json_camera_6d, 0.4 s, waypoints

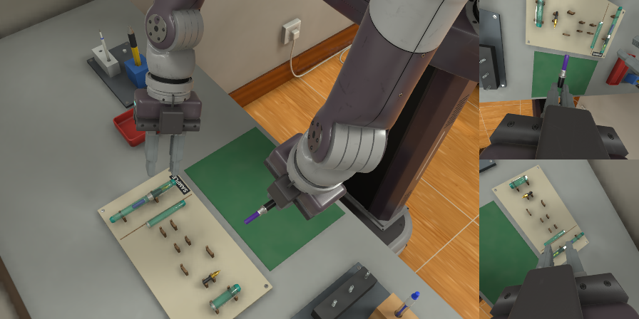R -125 10 725, -15 87 46, -94 1 -34, 27. L 62 54 656, -21 34 92, -59 -79 16, 9. Base. Camera 721, 0 -58 -81
{"right": {"position": [-0.125, 0.010, 0.725], "rotation": [0.300, 0.486, -0.821, -0.941, 0.013, -0.337], "gripper": 0.027}, "left": {"position": [0.062, 0.054, 0.656], "rotation": [-0.778, 0.512, -0.364, -0.593, -0.790, 0.157], "gripper": 0.009}, "base": [0.000, 0.000, 0.000]}

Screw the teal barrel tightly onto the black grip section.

{"right": {"position": [-0.125, 0.021, 0.736], "rotation": [0.698, 0.522, -0.489, -0.690, 0.311, -0.653], "gripper": 0.027}, "left": {"position": [0.062, 0.054, 0.656], "rotation": [-0.778, 0.512, -0.364, -0.593, -0.790, 0.157], "gripper": 0.000}, "base": [0.000, 0.000, 0.000]}
